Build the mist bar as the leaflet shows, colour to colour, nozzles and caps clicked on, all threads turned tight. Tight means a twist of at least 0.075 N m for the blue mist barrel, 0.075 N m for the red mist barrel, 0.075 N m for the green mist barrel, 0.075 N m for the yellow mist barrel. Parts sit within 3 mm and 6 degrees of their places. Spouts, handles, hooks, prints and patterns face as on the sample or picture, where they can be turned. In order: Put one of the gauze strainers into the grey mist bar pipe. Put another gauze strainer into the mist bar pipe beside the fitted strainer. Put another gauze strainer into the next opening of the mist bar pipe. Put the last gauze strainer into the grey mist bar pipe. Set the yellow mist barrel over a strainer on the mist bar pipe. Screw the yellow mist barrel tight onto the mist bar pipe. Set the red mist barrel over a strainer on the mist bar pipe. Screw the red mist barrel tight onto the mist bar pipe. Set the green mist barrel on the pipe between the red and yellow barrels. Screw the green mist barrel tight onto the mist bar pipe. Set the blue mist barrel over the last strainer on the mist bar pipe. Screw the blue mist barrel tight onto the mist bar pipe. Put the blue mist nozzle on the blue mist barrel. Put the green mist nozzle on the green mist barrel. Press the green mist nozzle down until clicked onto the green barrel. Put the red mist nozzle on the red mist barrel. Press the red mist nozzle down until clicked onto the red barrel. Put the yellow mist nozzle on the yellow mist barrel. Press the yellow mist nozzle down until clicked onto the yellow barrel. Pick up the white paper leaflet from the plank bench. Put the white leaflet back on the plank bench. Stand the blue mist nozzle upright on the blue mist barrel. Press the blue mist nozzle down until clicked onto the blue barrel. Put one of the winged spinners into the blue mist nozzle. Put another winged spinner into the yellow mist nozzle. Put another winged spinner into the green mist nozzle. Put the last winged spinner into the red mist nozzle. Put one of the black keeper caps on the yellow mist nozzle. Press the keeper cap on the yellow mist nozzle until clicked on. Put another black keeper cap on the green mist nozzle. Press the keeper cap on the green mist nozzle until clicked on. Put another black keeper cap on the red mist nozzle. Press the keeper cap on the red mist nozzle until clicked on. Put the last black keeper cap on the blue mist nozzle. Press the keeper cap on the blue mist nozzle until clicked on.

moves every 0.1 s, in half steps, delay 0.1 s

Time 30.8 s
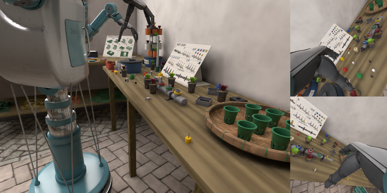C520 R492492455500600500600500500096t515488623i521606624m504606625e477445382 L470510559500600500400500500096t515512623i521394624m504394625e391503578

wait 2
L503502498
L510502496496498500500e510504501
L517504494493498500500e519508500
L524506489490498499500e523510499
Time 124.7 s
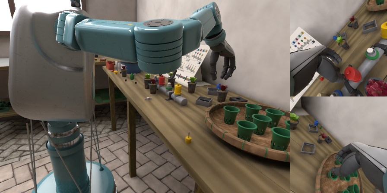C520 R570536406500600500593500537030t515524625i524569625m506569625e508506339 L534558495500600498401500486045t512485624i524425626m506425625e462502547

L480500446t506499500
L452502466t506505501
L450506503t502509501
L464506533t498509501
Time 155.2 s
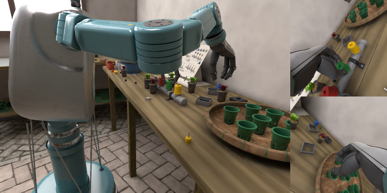C520 R570536406500600500593500537030t515524625i524569625m506569625e508506338 L532557468501600501400501508030t519474624i524429625m505430625e471496533

L502452496t498507500i500495500m501493500
L506444484500498500500t497506500i500497500m501495500
L520464454498494501500t497503500m501499500e523478450
L531494426499490503500e533494422
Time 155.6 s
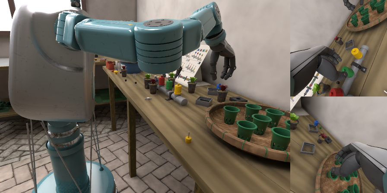C520 R570536406500600500593500537030t515524625i524569625m506569625e508506338 L534548464501600500400501506042t517481624i524425625m506424625e473491529

L535516414501490502500e535514406
L532524420500490500500e528540413
L518524450e514546448
L506522484e505534482
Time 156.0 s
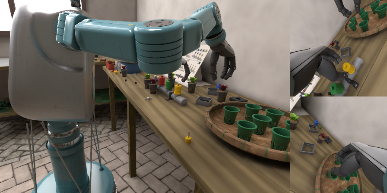C520 R570536406500600500593500536030t515524625i524569625m506569625e508506338 L540552448499600500400499499042t516482624i524425625m506425625e479497512

Le500518500
L498504501
hold
hold
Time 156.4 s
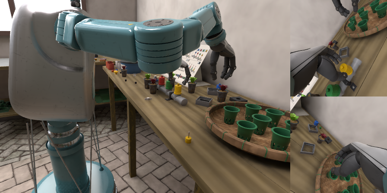C520 R570536406500600500593500537030t515524625i524569625m506569625e508505338 L540553448500600500400500499042t516482624i524425625m506425625e479499512

L501514502t499497500i500503500m500503500e500518500
L500528500t500496500i500502500m500502500e500536500
L500530500t500488498i500505499m500505499e499532498
L500522500t500497500i500501500m500501500
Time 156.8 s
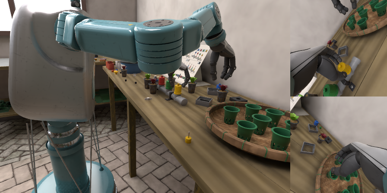C520 R570536406500600500593500537030t515524625i524569625m506569625e508506338 L540558448500600500400500499034t516477624i524427625m506428625e479505512

L500512500500500500500t500502500
L500506500t500505501
hold
hold
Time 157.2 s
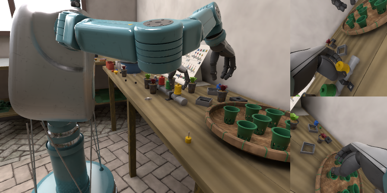C520 R570536406500600500593500536030t515524625i524569625m506569625e508505338 L540559448500600500400500499035t515478624i524428625m506428625e479506512

L500500500500502500500t500497500i500503500m500502500
L500500500500504500500t500494500i500505500m500505500
L500500500500506500500i500505500
L500500500500510500500t500495500i501500500m500505500
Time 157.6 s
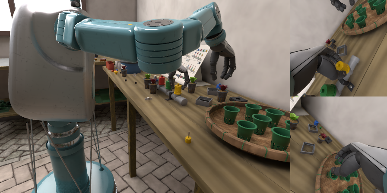C520 R570536406500600500593500537030t515524625i524569625m506569625e508505338 L540559448500600500400500502028t515474625i524431626m506432625e479506512

L499500498500520500500t500493498i500503499m500502499
L500500500498528501500t501483495i499509498m500507497
L500500500498538501500t501482495m500508497
L500498500500542500500t500482495i498510498m500509497
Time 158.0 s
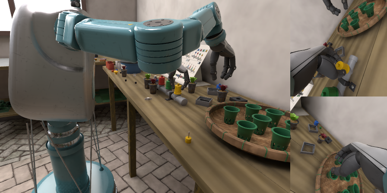C520 R570536406500600500593500537030t515524625i524569625m506569625e508505338 L540560448499600500402499522024t518472624i524432625m506433625e478506516

L499498498499528498500t499480493i498511497
Lt497479492i499512496m500509496
Lt495480493i499512497m500508497
Lt494482494i499511497
